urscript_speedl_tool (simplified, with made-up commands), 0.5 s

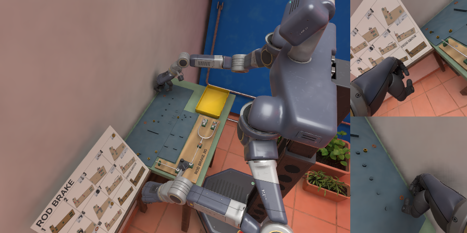R -72 974 1018, -2 100 0, -99 -2 -12, 13, tips 18 27 106, 18 66 108, 7 44 74, -10 41 66, -21 39 60. L -83 941 372, 0 100 0, 92 0 -40, 3, tips 18 -34 106, 18 -60 108, 7 -44 74, -10 -40 66, -22 -39 60. Base. Camera 1005, 0 76 65, 100 0 0

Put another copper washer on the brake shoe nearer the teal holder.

right: speedl(in_tool([0.004, -0.003, 0.066, -0.01, -0.01, 0.02]), a=5)
right: rq_move(220)
right: set_thumb([0.000, 0.000, 0.000])
right: set_index([0.000, 0.000, 0.000])
right: set_middle([0.000, 0.000, 0.000])
right: set_ring([0.000, 0.000, 0.000])
right: set_little([0.000, 0.000, 0.000])
left: speedl(in_tool([0.000, 0.000, 0.000, 0.00, 0.00, 0.00]), a=5)
left: rq_move(246)
left: set_thumb([0.000, 0.000, 0.000])
left: set_index([0.000, 0.000, 0.000])
left: set_middle([0.000, 0.000, 0.000])
left: set_ring([0.000, 0.000, 0.000])
left: set_little([0.000, 0.000, 0.000])
set_base([0.000, 0.000, 0.000])
